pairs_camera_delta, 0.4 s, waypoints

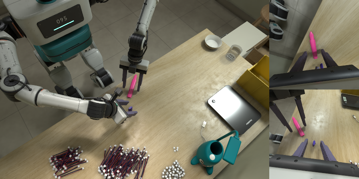R -21 89 906, 44 7 89, 60 71 -36, 56. L -16 -14 973, -10 72 69, 96 24 -11, 64. Camera 885, 1 -46 -89

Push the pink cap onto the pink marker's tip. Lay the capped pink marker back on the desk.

R: position x=+0 y=+4 z=+8 rotation rx=+0.3 ry=+0.5 rz=+0.1 | L: position x=+1 y=+4 z=+8 rotation rx=-0.1 ry=+0.0 rz=-0.1
